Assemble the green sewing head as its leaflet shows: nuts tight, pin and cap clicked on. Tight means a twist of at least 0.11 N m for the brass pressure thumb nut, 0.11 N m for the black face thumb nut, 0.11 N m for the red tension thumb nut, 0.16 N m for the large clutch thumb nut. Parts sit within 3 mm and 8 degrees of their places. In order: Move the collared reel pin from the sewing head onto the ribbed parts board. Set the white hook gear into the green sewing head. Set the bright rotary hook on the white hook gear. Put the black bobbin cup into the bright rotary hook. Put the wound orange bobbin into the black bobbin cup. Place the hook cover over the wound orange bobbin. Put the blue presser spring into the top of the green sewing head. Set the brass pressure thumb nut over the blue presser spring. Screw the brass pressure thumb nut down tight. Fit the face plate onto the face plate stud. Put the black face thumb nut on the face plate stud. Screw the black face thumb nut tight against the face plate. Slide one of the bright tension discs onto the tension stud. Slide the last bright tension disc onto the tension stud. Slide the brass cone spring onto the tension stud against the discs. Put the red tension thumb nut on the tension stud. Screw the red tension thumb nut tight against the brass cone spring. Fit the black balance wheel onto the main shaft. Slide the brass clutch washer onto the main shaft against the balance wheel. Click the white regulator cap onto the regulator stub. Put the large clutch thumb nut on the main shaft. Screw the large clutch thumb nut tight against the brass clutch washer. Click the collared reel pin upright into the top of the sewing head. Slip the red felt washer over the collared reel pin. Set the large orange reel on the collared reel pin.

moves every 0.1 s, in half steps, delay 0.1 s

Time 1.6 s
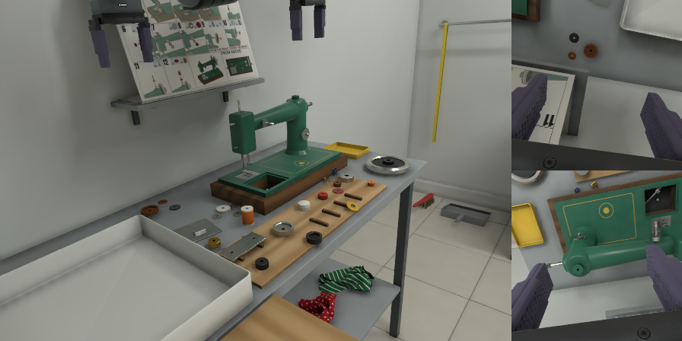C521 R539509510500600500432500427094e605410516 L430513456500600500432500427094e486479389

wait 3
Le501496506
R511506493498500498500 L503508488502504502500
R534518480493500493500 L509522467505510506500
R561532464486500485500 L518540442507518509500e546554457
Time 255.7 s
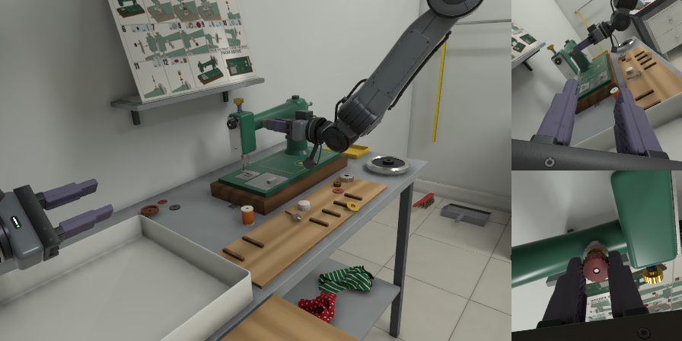C521 R510562494427499569435470431025e594490428 L439556373568500573553569450038e427478324

R498504498425500569500
R498504498423500569500
R498504498423498569500
R498504496425498569500
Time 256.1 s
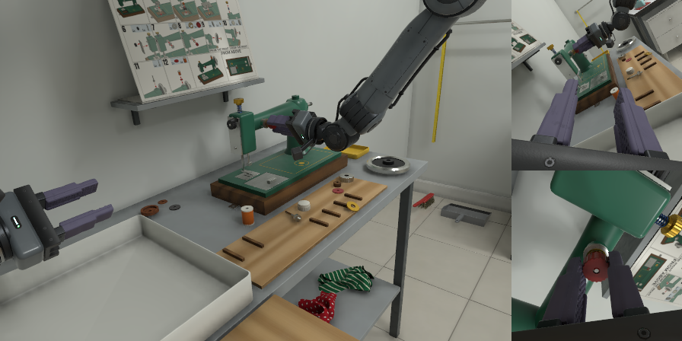C521 R510562495427500569469411466025e590489422 L439556373568500573553569450038e427478324

R498502496425500569500
R498502496425500569500
R498502496425500569500e483502488
R498502496426500571500
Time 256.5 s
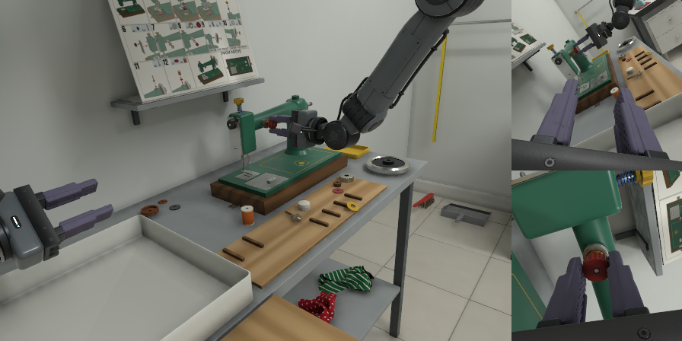C521 R510562495427500569520405522025e586489418 L439556373568500573553569450038e427478324

R498500496426498571500
R498500496431498564500
R498500496456500539500
R498500496485500514500
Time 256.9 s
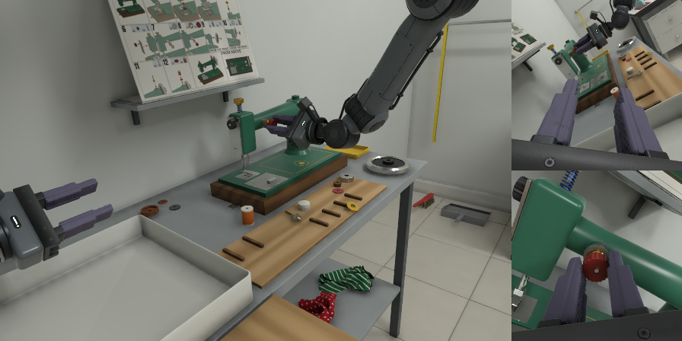C521 R510563495427501568555442560025e582490416 L439556373568500573553569450038e427478324

hold
hold
R498500496502500500510
R498500496502500500509
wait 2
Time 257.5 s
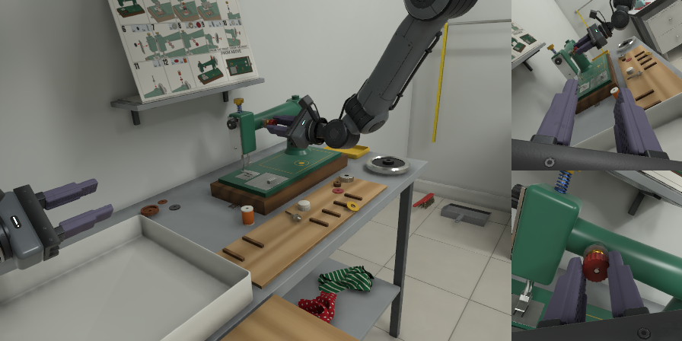C521 R509563494427500568556443560034e581490416 L439556373568500573553569450038e427478324

R500500500
hold
R500500502516500484500
R500500500547500454500
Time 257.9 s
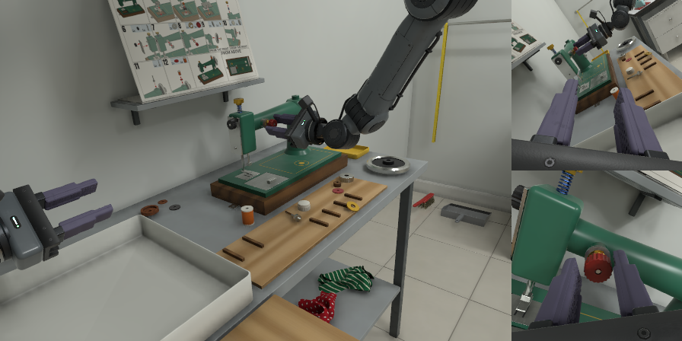C521 R509563494427500568553437557034e582490416 L439556373568500573553569450038e427478324

R500500500569500436500
R500500502575500431500
R500500500575500431500
R500500500572500429500
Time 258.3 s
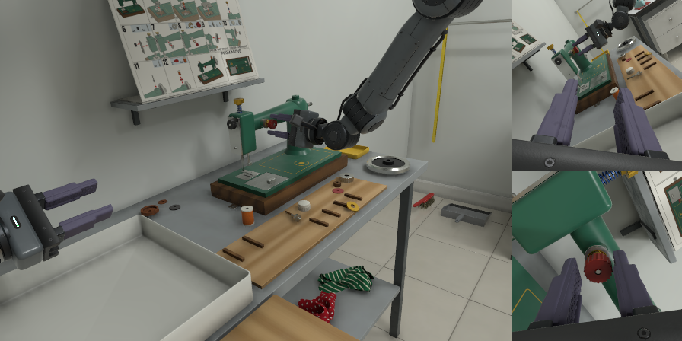C521 R509563494427500568510401510034e587490419 L439556373568500573553569450038e427478324

R500500500572500429500
R500500500575500431500
R500500500575500431500
R500500500572500429500
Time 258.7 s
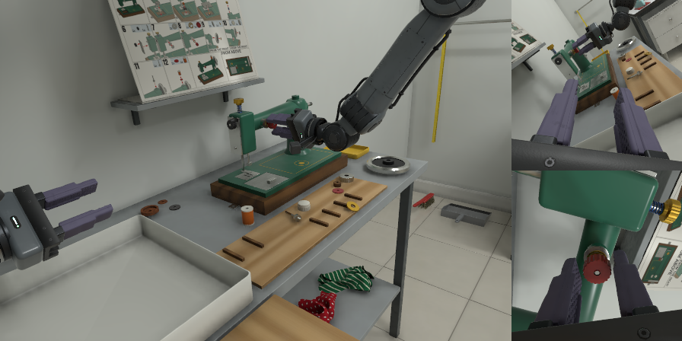C521 R509563494427500568459420456034e591490423 L439556373568500573553569450038e427478324

R500500500573500431500e519504528
R500500500575500431500
R500500500575500431500
R498500500575500431500
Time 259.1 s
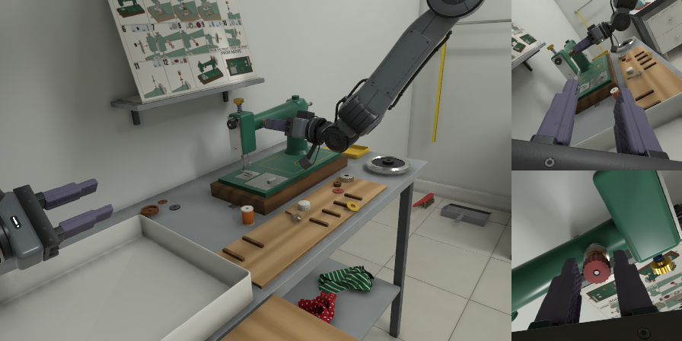C521 R509563494427500568432486428034e595490429 L439556373568500573553569450038e427478324

R500500500575500431500
R500500500573502431500
R500500500575502431500
R498500500575500431500
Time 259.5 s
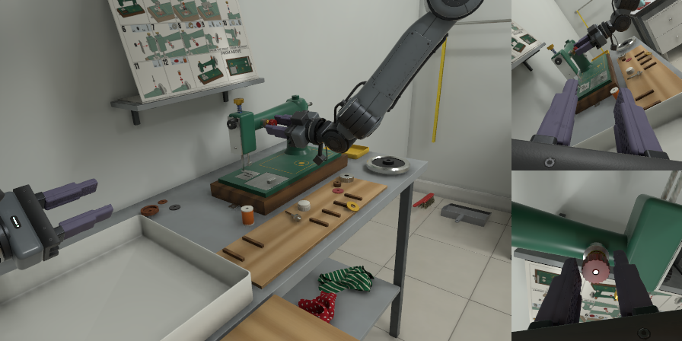C521 R509563494427499568445560442034e596492435 L439556373568500573553569450038e427478324

R500500500573500431500
R500500500574500429500
R500500500574500429500
R500500502575500431500
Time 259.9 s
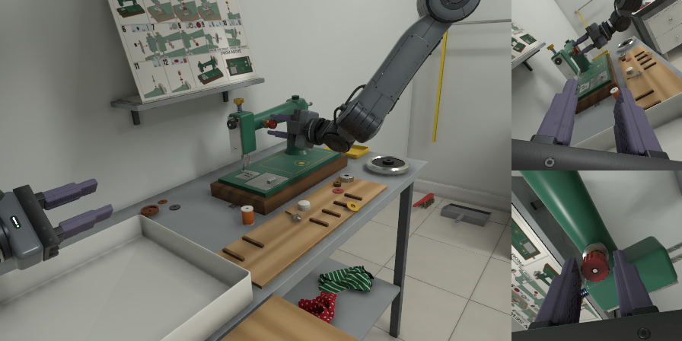C521 R509562494427500568491599490034e596493442 L439556373568500573553569450038e427478324

R500500500575500431500
R498500498575500431500
R500500500573500431500
R500500500575500431500
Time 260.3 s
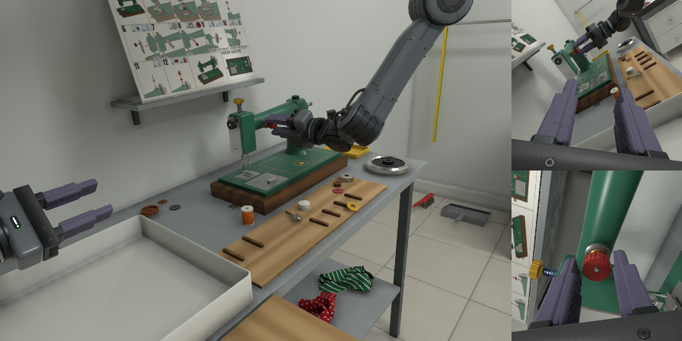C521 R509563494427500568541580544034e596494449 L439556373568500573553569450038e427478324

R500500500575500431500
R500500500575500431500
R500500500556500447500
R500500500527500475500
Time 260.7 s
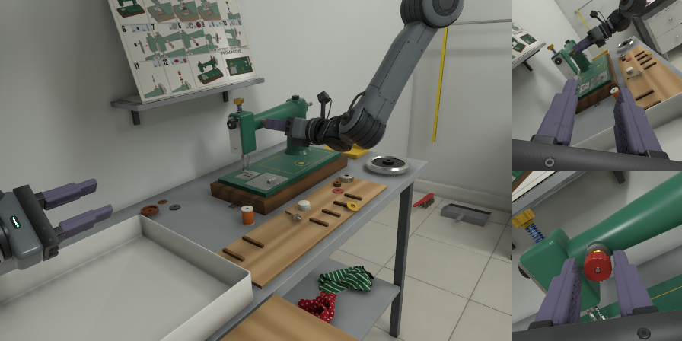C521 R509563494427500568566526571034e594495453 L439556373568500573553569450038e427478324

hold
hold
R500500500498500500494
hold
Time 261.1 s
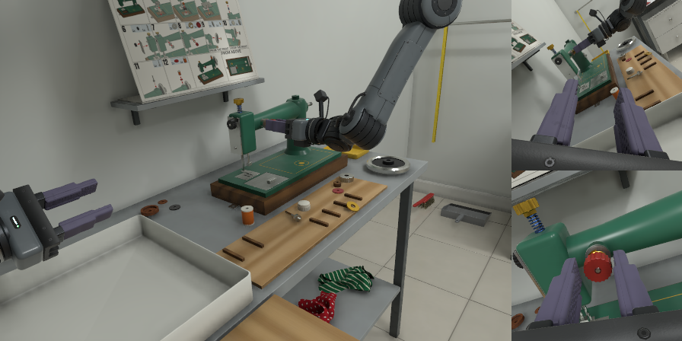C521 R509562494427500568567517572034e594495454 L439556373568500573553569450038e427478324

hold
hold
hold
hold
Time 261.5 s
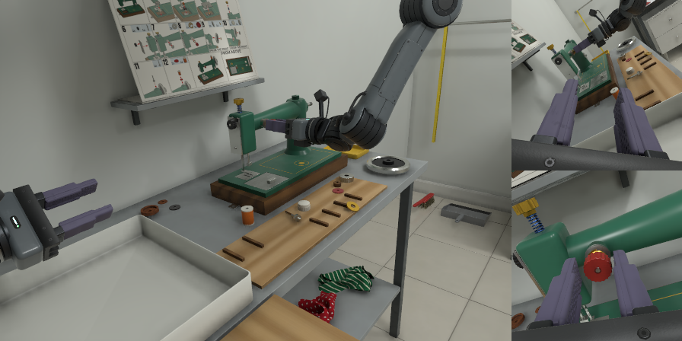C521 R509563494427501568567518572028e594495454 L439556373568500573553569450038e427478324

R500500500500500502494
hold
R498500498500500500494
hold
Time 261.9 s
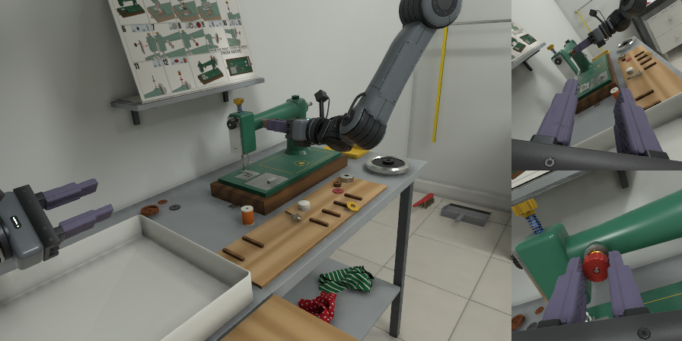C521 R509563494427500568567518572025e594495453 L439556373568500573553569450038e427478324

R498500498484500516500
R498500498453500544500
R498500498433500564500
R498500500425500569500
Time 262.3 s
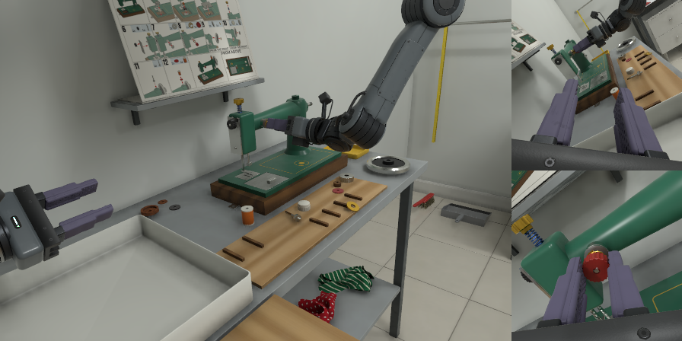C521 R509563494427500568556557561025e594495451 L439556373568500573553569450038e427478324

R498500500425500569500
R498500500425500569500
R498500500426500571500
R498500500426500571500
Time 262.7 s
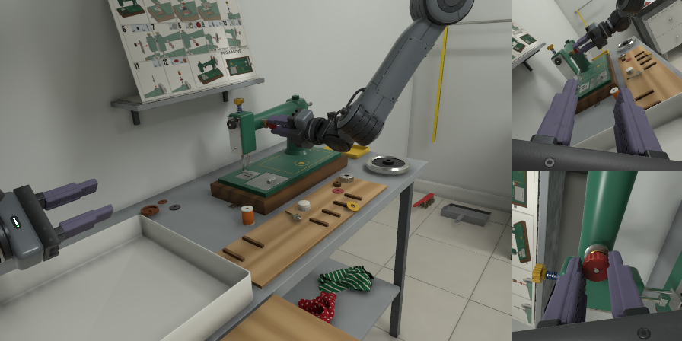C521 R509562494427499568512598514025e596494445 L439556373568500573553569450038e427478324

R498502500425500569500
R498502500425500569500
R498502500425500569500
R498502500425500569500
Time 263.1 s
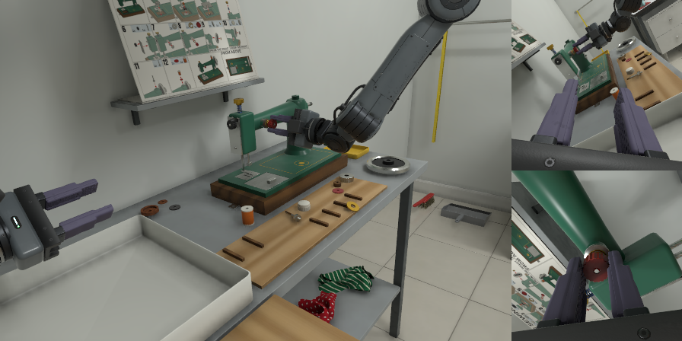C521 R509562494427499568461583459025e596492438 L439556373568500573553569450038e427478324

R498502500423500569500
R498502500423500569500
R498502500425500569500
R498502500425500569500
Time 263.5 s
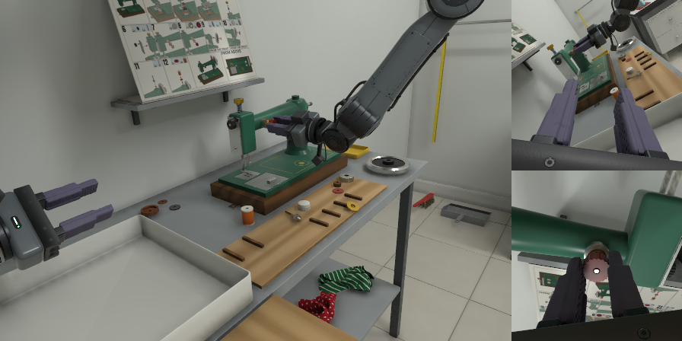C521 R509562494427499569432518429025e595491431 L439556373568500573553569450038e427478324

R498504500425500569500e492496481
R498504498425500569500
R498504498425500569500
R498504498423498569500
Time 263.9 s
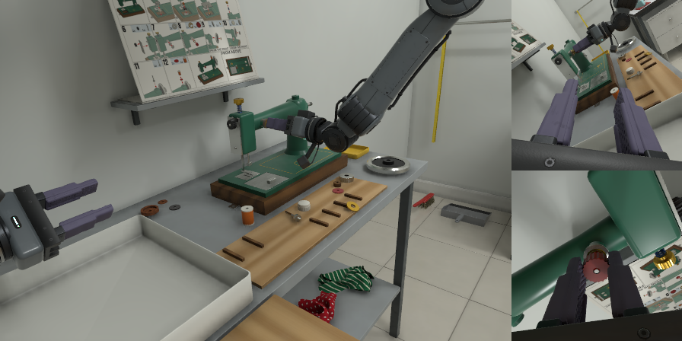C521 R509562495428499569443443440025e593490426 L439556373568500573553569450038e427478324

R498502498423498569500
R498502498425500569500
R498502498425500569500
R498502498425500569500
